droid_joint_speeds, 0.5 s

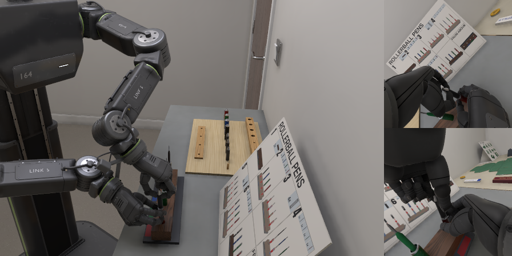R joints 40 31 -76 93 -19 -47 152, 581 -38 72, 49 69 -53, 82 -58 0, 7, tips 13 29 104, 19 48 105, 4 50 105, -9 36 47, -18 35 43. L joints 84 -1 -112 72 50 -80 110, 580 -37 117, 5 6 -100, -91 -41 -7, 1, tips 15 -30 90, 15 -49 92, 6 -37 54, -8 -34 49, -18 -33 44. Torso joints 801. Base. Camera 977 -480 616, -51 73 -46, 81 58 2

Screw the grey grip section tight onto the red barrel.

[0.00, 0.00, 0.00, 0.00, 0.00, 0.00, 0.00, 1.00, 0.000, 0.000, 0.000, 0.000, 0.000, 0.000, 0.000, 0.000, 0.000, 0.000, 0.000, 0.000, 0.000, 0.000, 0.000, 0.00, 0.00, 0.00, 0.00, 0.00, 0.00, 0.00, 0.91, -0.002, 0.024, 0.008, -0.004, -0.032, 0.012, 0.000, -0.002, 0.002, -0.001, -0.001, 0.002, -0.002, -0.003, 0.001, 0.000, 0.000, 0.000, 0.000]
